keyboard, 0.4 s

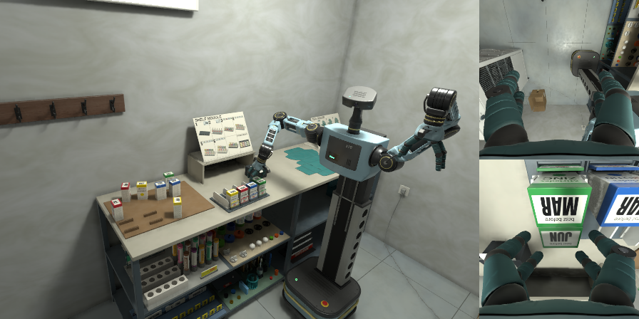R 149 854 1672, -21 95 23, -76 0 -65, 84, tips 18 -49 131, 19 51 131, -19 35 131, -19 -35 131. L 678 388 967, 0 100 0, -62 0 79, 112, tips 19 66 131, 19 -66 131, -19 -66 131, -19 66 131. Base. Camera 969, 3 40 91, 100 -6 0

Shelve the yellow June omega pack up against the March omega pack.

R> d1 r1 x2 thumb 0 2 0 index 0 -6 1 middle 0 3 0 ring 0 -3 0
